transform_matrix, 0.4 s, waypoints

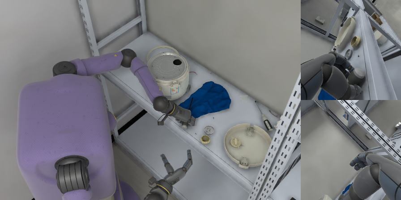R 448 -216 242, 17 99 0, 98 -17 8, 83, tips 17 -11 104, 26 92 107, 7 92 107. L 570 70 24, 21 24 -95, -88 46 -8, 26, tips 17 -18 106, 26 -60 107, 7 -60 107. Camera 282 -862 1445, 8 61 -79, 98 -20 -6
right matrix: -0.083 0.982 0.167 0.448 0.011 -0.167 0.986 -0.216 0.996 0.084 0.003 0.242; gripper: 0.083; thumb: 0.017 -0.011 0.104; index: 0.026 0.092 0.107; middle: 0.007 0.092 0.107
left matrix: -0.422 -0.883 0.208 0.570 -0.854 0.464 0.236 0.070 -0.305 -0.078 -0.949 0.024; gripper: 0.026; thumb: 0.017 -0.018 0.106; index: 0.026 -0.060 0.107; middle: 0.007 -0.060 0.107

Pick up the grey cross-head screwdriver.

right matrix: -0.083 0.982 0.167 0.448 0.011 -0.167 0.986 -0.215 0.996 0.084 0.003 0.242
left matrix: -0.420 -0.883 0.207 0.570 -0.855 0.462 0.237 0.069 -0.305 -0.077 -0.949 0.024; gripper: 0.048; thumb: 0.017 -0.008 0.105; index: 0.026 -0.071 0.107; middle: 0.007 -0.072 0.107
